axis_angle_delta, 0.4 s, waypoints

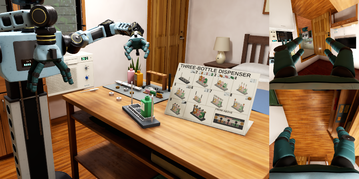R 556 -126 308, 0 0 -100, 0 100 0, 112, tips 19 -66 131, 19 66 131, -19 66 131, -19 -66 131. L 500 329 351, 69 -59 -42, 69 72 11, 60, tips 19 38 131, 19 -38 131, -19 -38 131, -19 38 131. Base. Camera 1345 -464 548, -70 65 -31, 68 74 1

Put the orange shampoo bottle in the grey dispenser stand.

right position: 0.0 0.0 0.0; rotation: 0.26 -0.97 -0.03 0.1
left position: -10.6 9.5 -6.6; rotation: 0.81 0.42 -0.41 52.1; gripper: 6.0; index: 0.0 0.0 0.0; ring: 0.0 0.0 0.0
base: 0.0 0.0 0.0
